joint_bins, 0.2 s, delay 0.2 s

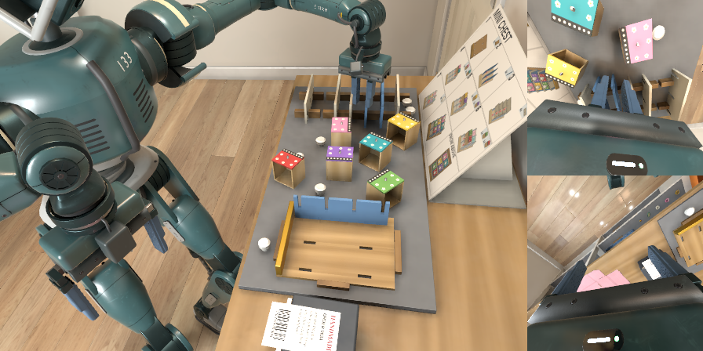R joints 111 52 -89 118 -70 99 -112, 373 -195 257, 0 0 -100, 0 100 0, 110. L joints 86 91 -88 101 -90 88 -79, 364 504 117, 0 0 -100, -100 -1 0, 24. Torso joints 362. Base. Camera 749 -303 706, -50 54 -68, 79 60 -11

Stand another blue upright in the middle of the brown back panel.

128 128 128 128 128 128 128 255 124 133 130 108 130 127 132 55 128 128 128 128
